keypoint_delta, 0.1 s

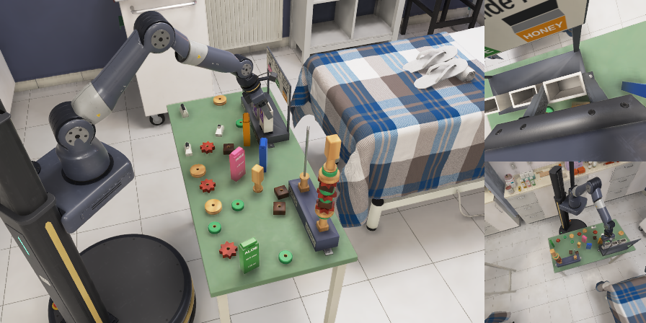R 47 1049 1356, 39 91 10, 25 0 -97, 60. Base. Camera 1934, -3 69 72, 100 4 0

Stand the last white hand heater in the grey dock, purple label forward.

R499509499503498498501499506 B500500500
